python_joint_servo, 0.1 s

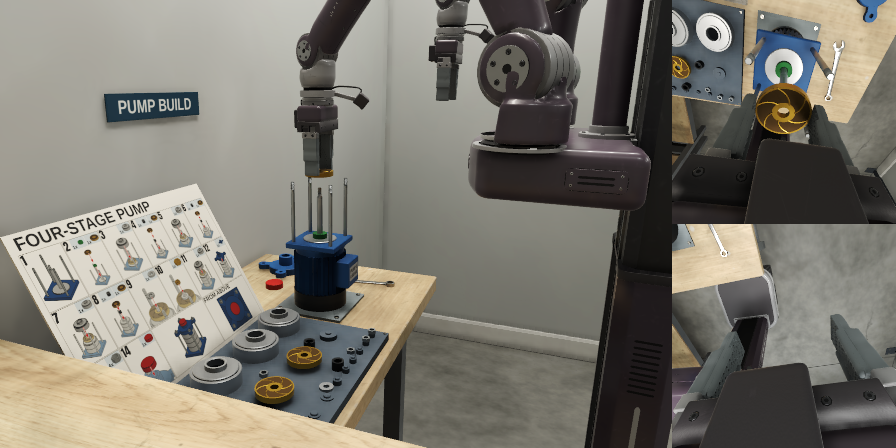R joints 25 -4 0 132 0 51 -29, 287 -295 1155, 1 0 -100, 6 -100 0, 94. L joints -19 20 36 80 1 45 22, 456 51 1018, -1 0 -100, 5 -100 0, 57. Torso joints 778. Base. Camera -24 996 1180, 41 -88 -26, -91 -42 0
right.servo_j([0.441, -0.066, -0.003, 2.309, 0.007, 0.892, -0.503])
right.gripper.move(0.094)
left.servo_j([-0.330, 0.350, 0.624, 1.391, 0.009, 0.785, 0.378])
left.gripper.move(0.057)
torso.move(0.778)
base.move(0.000, 0.000, 0.000)

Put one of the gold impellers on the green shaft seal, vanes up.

left.servo_j([-0.330, 0.355, 0.628, 1.391, 0.009, 0.775, 0.378])
left.gripper.move(0.053)
